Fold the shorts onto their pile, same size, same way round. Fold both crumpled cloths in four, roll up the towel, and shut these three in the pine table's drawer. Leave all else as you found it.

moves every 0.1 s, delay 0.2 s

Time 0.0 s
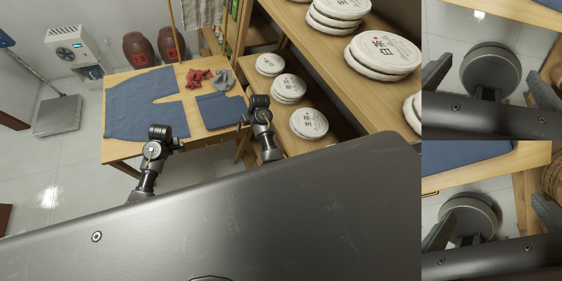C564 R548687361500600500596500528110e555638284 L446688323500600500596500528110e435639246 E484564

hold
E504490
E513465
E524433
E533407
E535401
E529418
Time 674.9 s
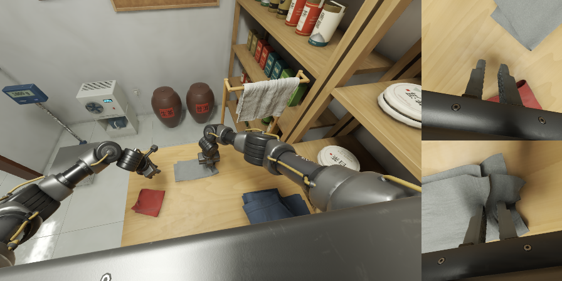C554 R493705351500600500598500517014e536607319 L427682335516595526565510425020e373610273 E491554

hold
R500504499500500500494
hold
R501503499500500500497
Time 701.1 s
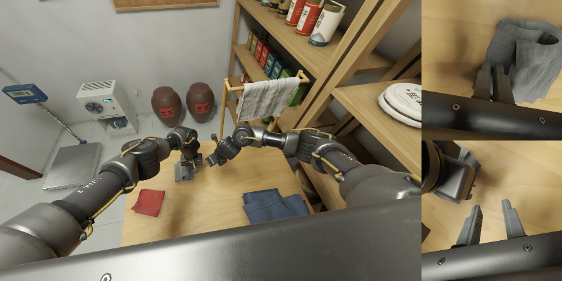C555 R494680345465591520574514565030e580606320 L469705347496600499401496490006e445601306 E491554

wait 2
L498501500500500500508
L496501500
L495501500500500500517
L494501499
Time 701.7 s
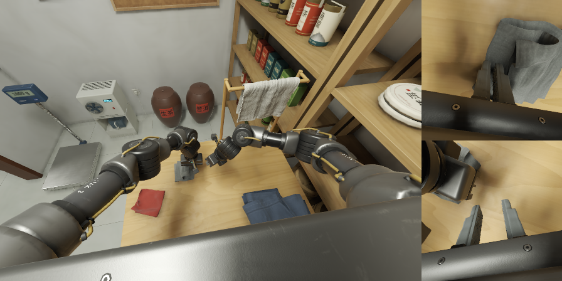C554 R494680345465591521574514565030e580606320 L469705347496600499401496490006e445601306 E491554

L493501499500500500510
L493501499
L493501499500500500508
L494501499
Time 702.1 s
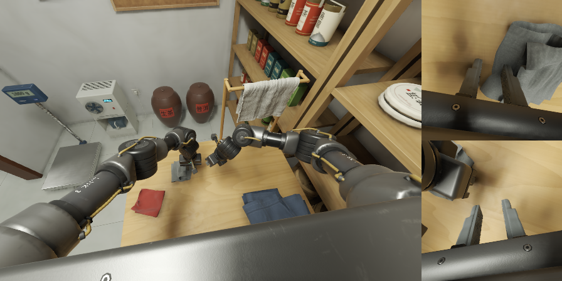C555 R494680345465591520574514565030e580606320 L467705346496600499401495490031e442601306 E491554

L494501499500500499509
L494501499
L494501499500500500508
L494501499
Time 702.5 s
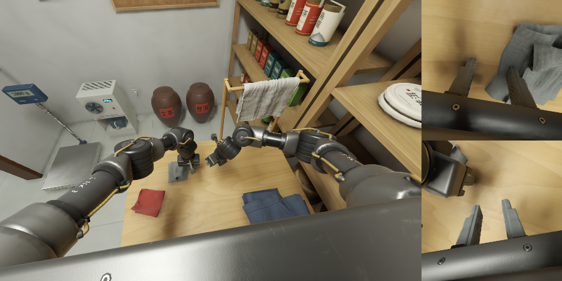C555 R494680345465591520574514565030e580606320 L465705346496600499401496490048e438602306 E491554

L494501499500500500509
L493501500
L494501500500500500508
L494501500
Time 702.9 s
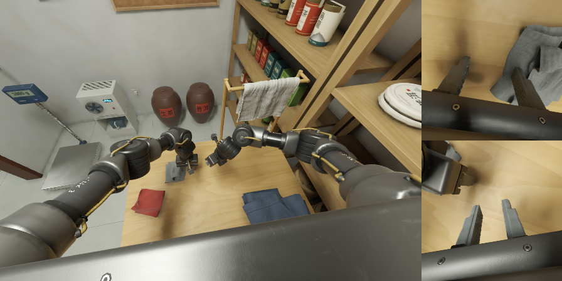C555 R494680345465591520574514565030e580606320 L463705346496600499401495490065e436602306 E491554

L494501499500500500508
L493501499
L495501499500500500509
L493501499
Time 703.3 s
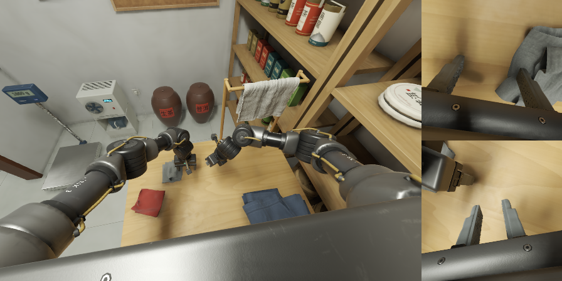C554 R494680345465591521574514565030e580606320 L461705346496600499401496490081e433602306 E491554

L496501500500500500508
L493501499
R500500500 L495501499500500500508
L493501499
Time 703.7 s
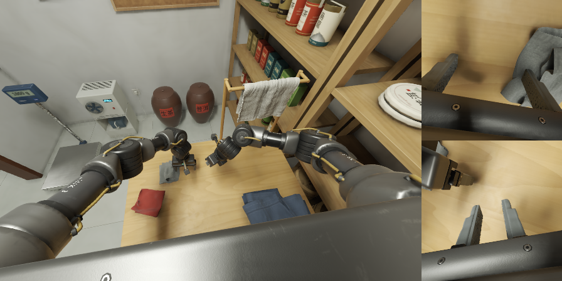C555 R494680345465591521574514565030e580606320 L459705346496600500401496490098e430602306 E491554

hold
hold
L497501500
hold
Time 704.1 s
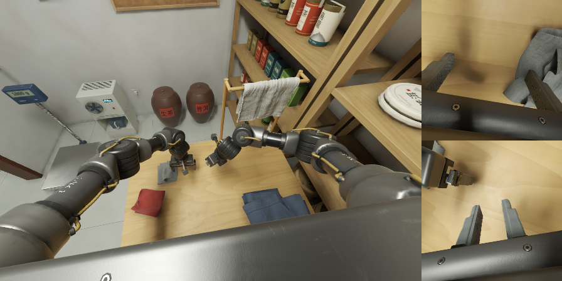C555 R494680345465591520574514565030e580606320 L457705345497600500401497490106e428602306 E491554

hold
L499497500
L498494500499499501496
L499488500
L499484500500499501489
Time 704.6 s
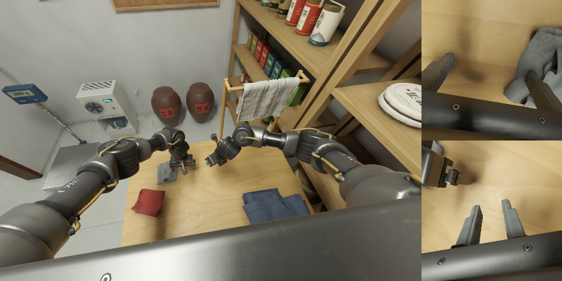C555 R494680345465591520574514565030e580606320 L457705345496600500401496490106e427602306 E491554

L499482499500500502500
L497482499500500504487
L493482497499499506500
L489483495499499507487
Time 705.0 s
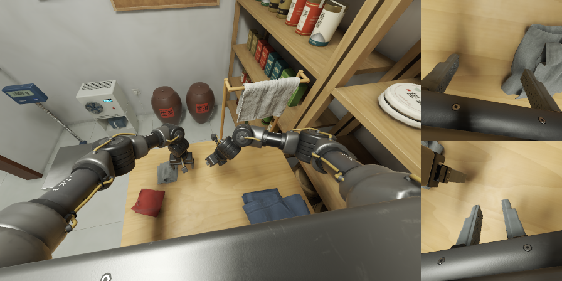C555 R494680345465591520574514565030e580606320 L457699345494600499401494489086e425600307 E491554

L485486492499499508500
L480487490499499508486
L476488487499499508500e488493503
L473490485498499508491e485490503
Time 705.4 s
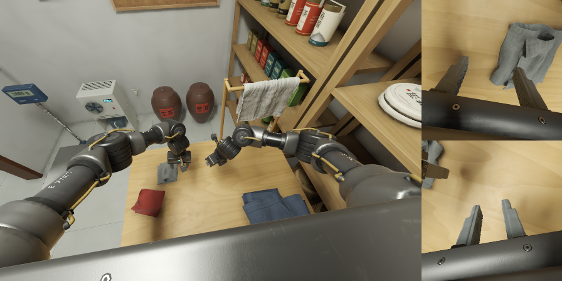C555 R494680345465591520574514565030e580606320 L451692343484599498402484488053e422596309 E491554

L472493485498499507500e486489504
L475495486499499506496e488489504
L481497489499499505500e490491502
L487498492e494494502
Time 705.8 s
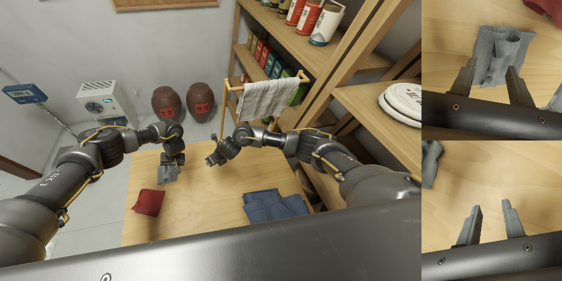C555 R494680345465591520574514565030e580606320 L441689337475597496404475487040e416592310 E491554

L493500496e497497501
L497500498500500501500
L499500500
hold
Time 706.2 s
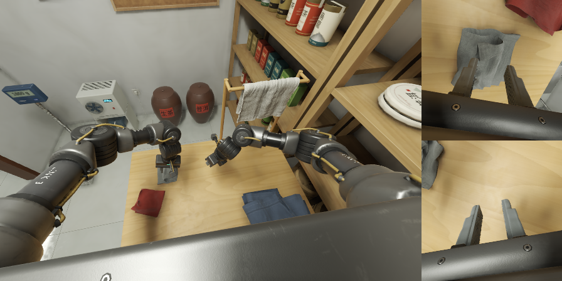C555 R494680345465591520574514565030e580606320 L438689335473596496405472487040e414591311 E491554

hold
hold
L502501502500500499496
L505503504500499498486e504498502
L509507507501499497500e507496503
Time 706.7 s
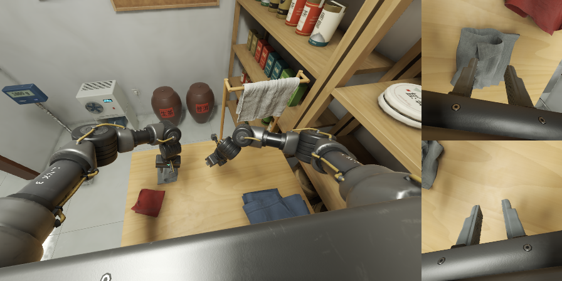C555 R494680345465591520574514565030e580606320 L437689335472596496405472487040e415591311 E491554

L511509510501499495486e510495505
L513513511501500494500
L512516510501499493495
L509519507501499493500
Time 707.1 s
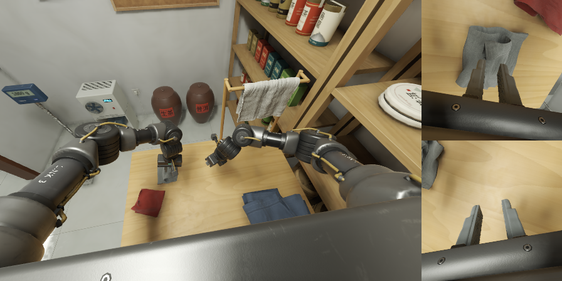C555 R494680345465591520574514565030e580606320 L440691338475597496404475486012e417590312 E491554

L505519504501499494500
L502518502501500496500
L501517500
L500513500501500499500
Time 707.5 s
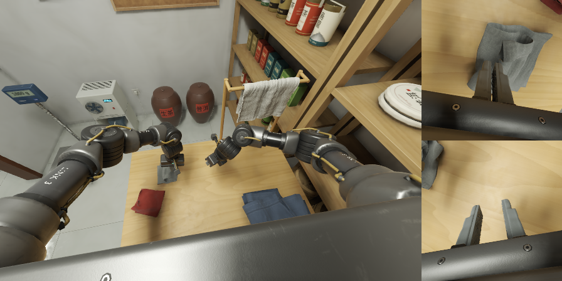C555 R494680345465591520574514565030e580606320 L444698341484599497403483484004e419593311 E491554

L500509499
L500505500
L500502500
hold
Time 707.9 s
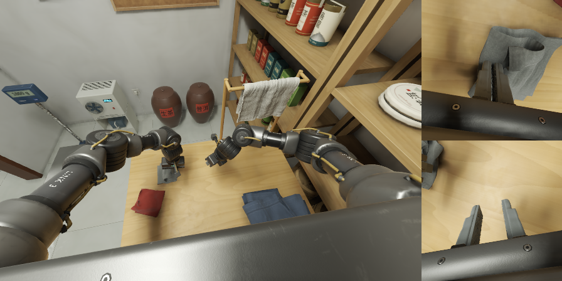C555 R494680345465591520574514565030e580606320 L444703341486599497402485484004e420596309 E491554

hold
L500500500
L500501500
L500502500
L499502500
L499502500
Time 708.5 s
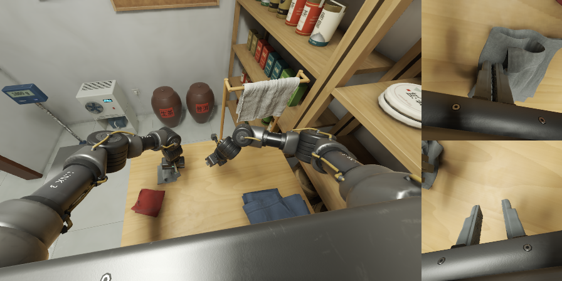C555 R494680345465591520574514565030e580606320 L444704341486599498402486484004e420596309 E491554

hold
L500502499
L500502500
hold
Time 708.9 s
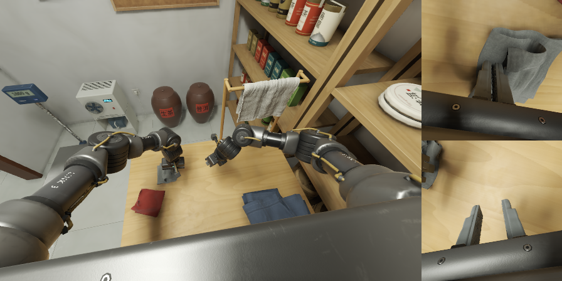C555 R494680345465591520574514565030e580606320 L444704341486599498402486484004e421597309 E491554

hold
hold
L500501500500500499504
L499501499
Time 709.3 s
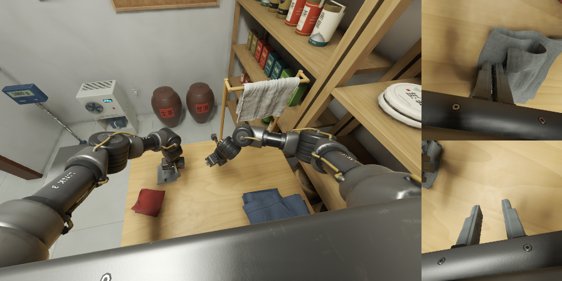C555 R494680345465591521574514565030e580606320 L443705341486599498402486484004e421597309 E491554

L498501499500501499505
L497501499
L497502500500501499508
L496501499500500499500
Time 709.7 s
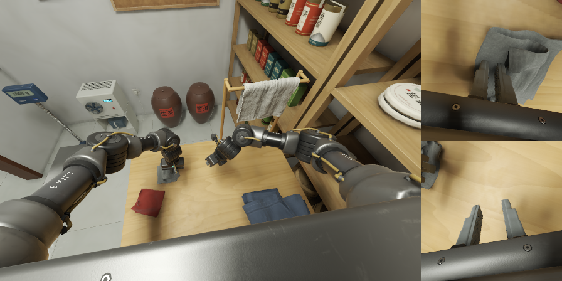C555 R494680345465591520574514565030e580606320 L443705341487599498402487485011e420597309 E491554

L496501499500500498508
L494501499500500498500
L494501499500500498508
L494501499
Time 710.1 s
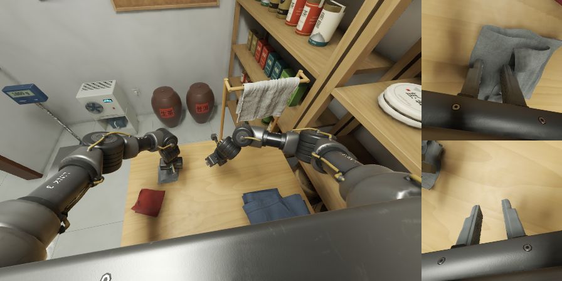C555 R494680345465591521574514565030e580606320 L442705341489599498402488485027e417597308 E491554

L495502499500500499508
L494501499500500499500
L495501499500500499508
L494501499500500499500
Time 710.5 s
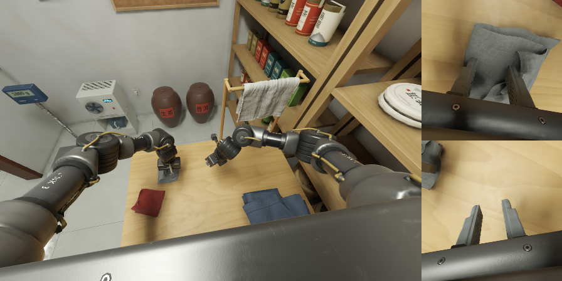C554 R494680345465591521574514565030e580606320 L440704340491600498402491485043e413596308 E491554

L495501499500500499508
L493501499
L494501499500500499509
L494501499
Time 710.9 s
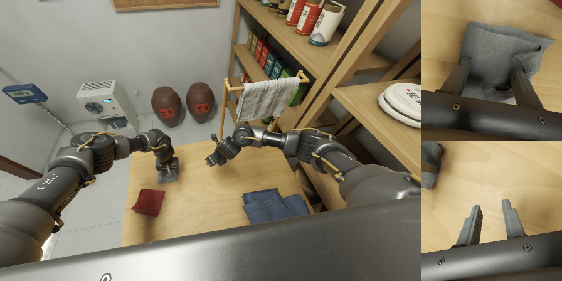C555 R494680345465591520574514565030e580606320 L438704340492600499401492485059e410596307 E491554

L495501499500501499508
L494501499
L494502499500500500508
L494501499
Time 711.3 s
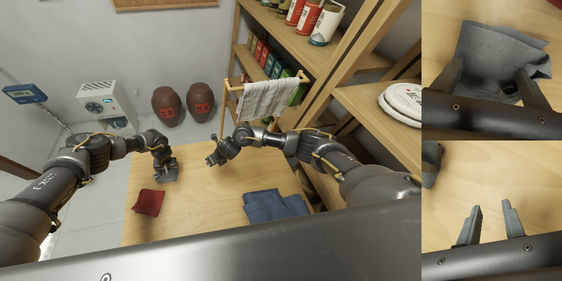C555 R494680345465591520574514565030e580606320 L436704340493600499401493485075e408596307 E491554

L495501499500500500508
L494501499500500500500
L494501499500500500509
L493501498500500500500
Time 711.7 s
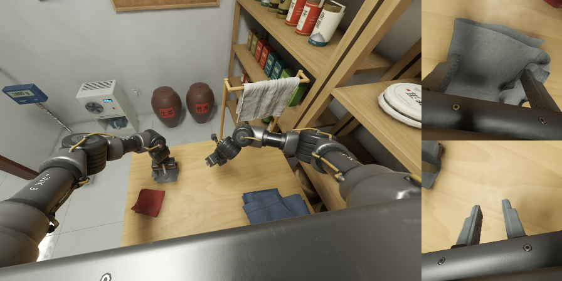C555 R494680345465591521574514565030e580606320 L434704339494600499401494485092e406595306 E491554

L495502499500500500505
L495501499
L496501499
L496501499
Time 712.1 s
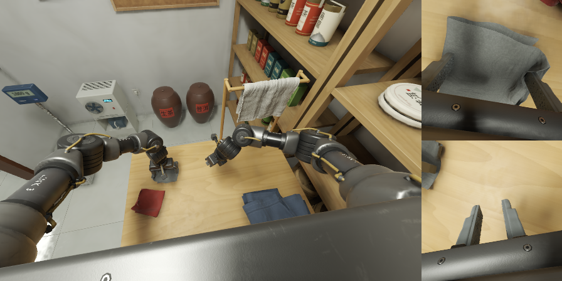C555 R494680345465591520574514565030e580606320 L432704339495600499401495485106e404595306 E491554

hold
hold
hold
L499498500500500500500
L499495500
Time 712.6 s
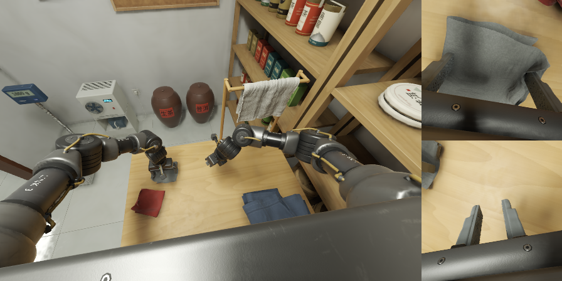C555 R494680345465591520574514565030e580606320 L431704339495600499401495485106e403595305 E491554

L498489500
L499485500500500501496
L499480499500500500500
L499478499501500499482
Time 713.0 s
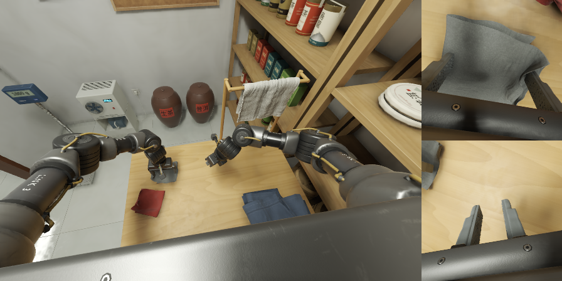C555 R494680345465591520574514565030e580606320 L431703339495600500401495485106e401594305 E491554

L497477496502499498500
L497479492503499498486
L497480487504499497500
L497482483504499497490
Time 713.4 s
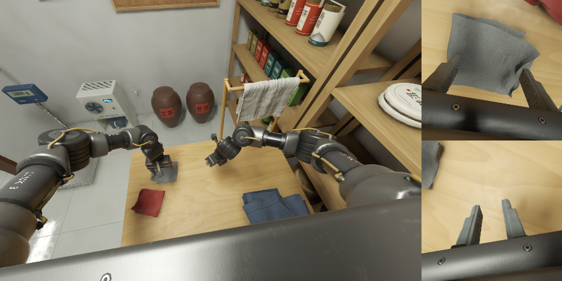C555 R494680345465591520574514565030e580606320 L430695338496600501401496485088e395589306 E491554

L496484482503499497500
L497487483503500498496
L498491487502500498500
L499494490
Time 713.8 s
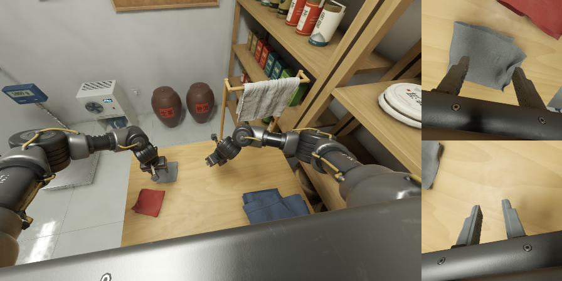C555 R494680345465591520574514565030e580606320 L429688333499600506401500483064e385586302 E491554

hold
L500499498500500500500
hold
hold
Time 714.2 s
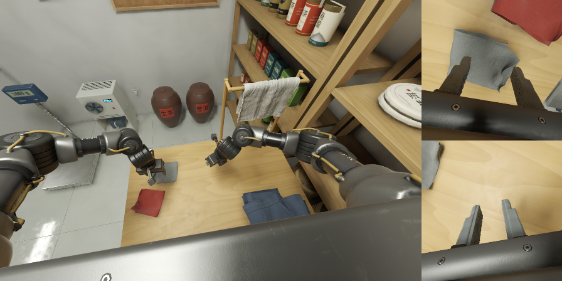C555 R494680345465591520574514565030e580606320 L428685329501600508401502483060e380585299 E491554

hold
L497501500500500498500
L493502501501500496496
L488503503501500493500
L484504504501500491492
L480506505500501488500
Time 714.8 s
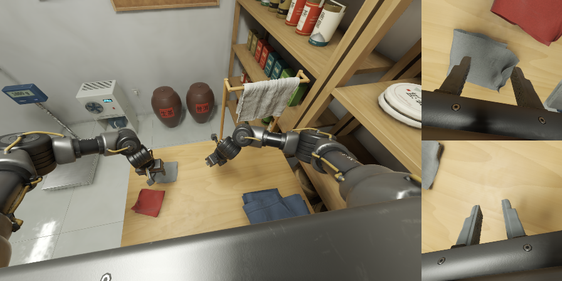C555 R494680345465591520574514565030e580606320 L427685329503600508402505483060e378585298 E491554

L476507505500501486496
L475507506501501484500
L474506507501500484496
L474506506501500484500
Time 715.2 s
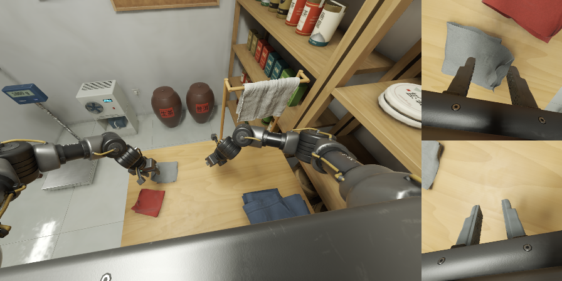C555 R494680345465591520574514565030e580606320 L421687330517598508403518484048e370585291 E491554

L475505507501500485497
L477505505501500487500
L481504505502501489500
L485503503501500491500
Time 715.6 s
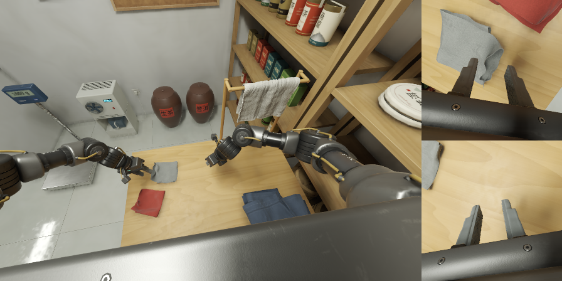C555 R494680345465591520574514565030e580606320 L411690333537592509409538485041e363586283 E491554

L490502502501500494500
L495500502500500497500
hold
L501500500
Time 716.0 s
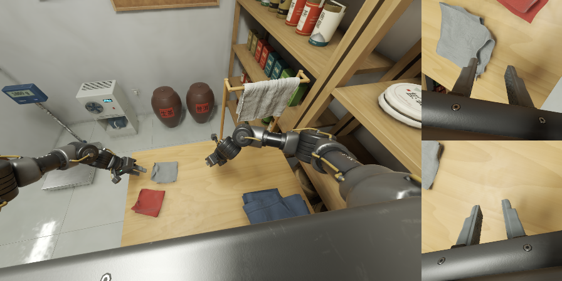C555 R494680345465591520574514565030e580606320 L405691334548587511414550486041e362588280 E491554

hold
hold
hold
L501500500499498500500
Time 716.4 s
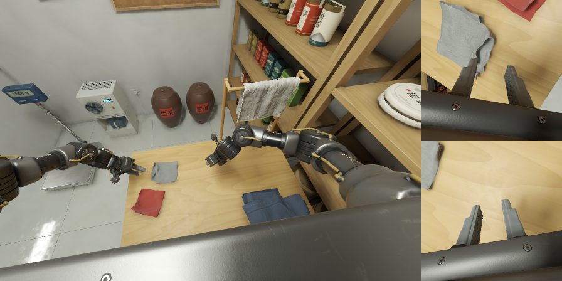C555 R494680345465591520574514565030e580606320 L404691335549586510415550486041e362588280 E491554

L502500501498496500500
L505499501496492501500
L506499502495489501503
L508499503493485502500
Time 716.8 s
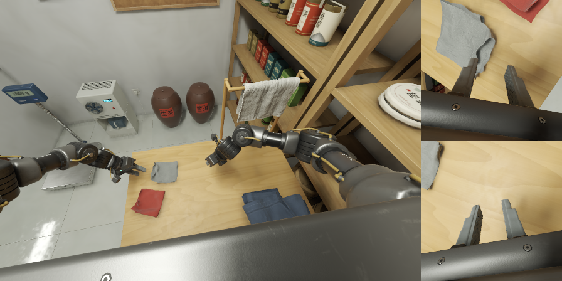C555 R494680345465591520574514565030e580606320 L405691335549587511415550482041e363588281 E491554

L508500503492483502500
L510499503491482502500
L509500503491482502504
L509499504491482502500
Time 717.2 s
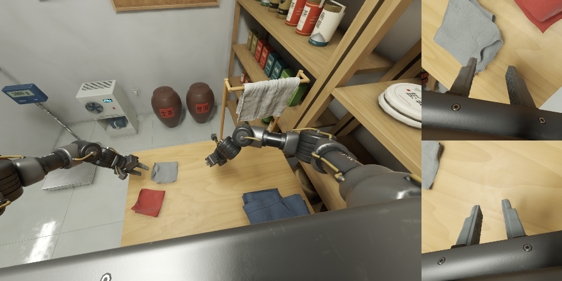C555 R494680345465591520574514565030e580606320 L408691336545589512420545462044e363589281 E491554

L509500503491482502500e506501507
L509500503491482502500
L510500502491481502504
L509500503491481502500
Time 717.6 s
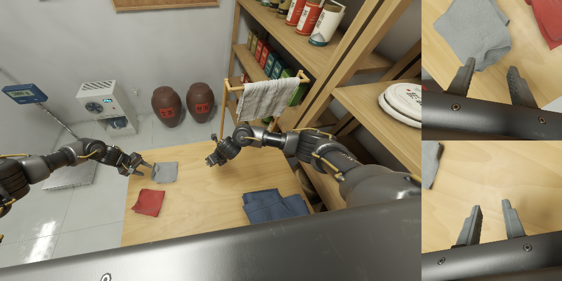C555 R494680345465591520574514565030e580606320 L411691337540591511431538439048e365590282 E491554

L510500502491482502500
L510500502490482502500
L509500501490482502504
L509500501491481502500
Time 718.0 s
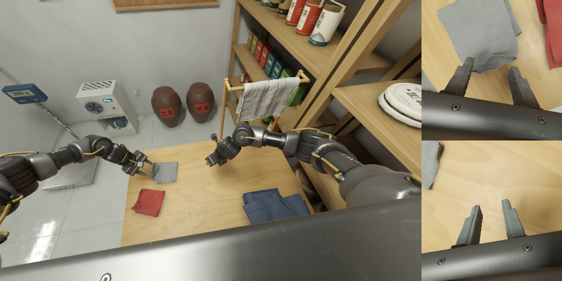C555 R494680345465591520574514565030e580606320 L415691338535593509447528420052e368591285 E491554

L509501501492481503500
L510502501492482503500
L511503502493481503500
L512504502494481503500
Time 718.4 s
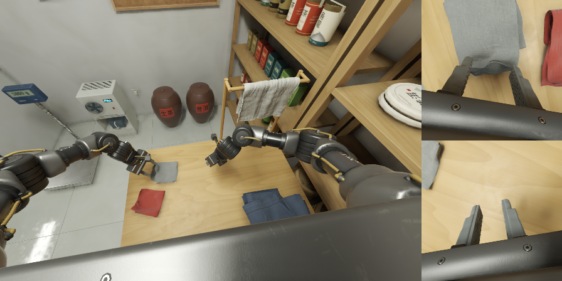C555 R494680345465591520574514565030e580606320 L418691339530595506468516407056e372593287 E491554

L513506502494480503500
L511508502494481503500
L509510501494481503500
L506512500495482503500
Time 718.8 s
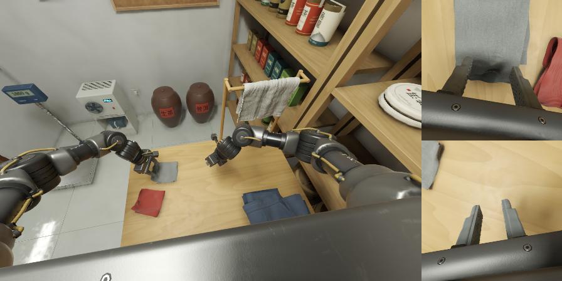C555 R494680345465591520574514565030e580606320 L422693339525597505493507401056e376596289 E491554

L504514500496484503500
L501516500497490502500
L501518500
L500517500500499500500
